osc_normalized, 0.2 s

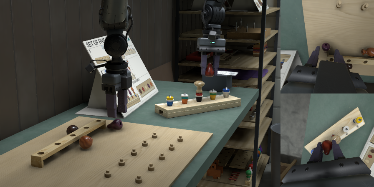R 431 -159 143, -4 12 -99, 72 69 6, 33. L 504 256 71, 0 0 -100, -19 98 0, 50. Base. Camera -398 1196 439, 63 -74 -23, -76 -65 -1

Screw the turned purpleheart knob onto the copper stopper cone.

[0.009, -0.142, -0.031, -0.130, -0.062, 0.345, 1.00, -0.001, -0.002, -0.009, 0.000, 0.000, 0.000, -0.06, 0.000, 0.000, 0.000]
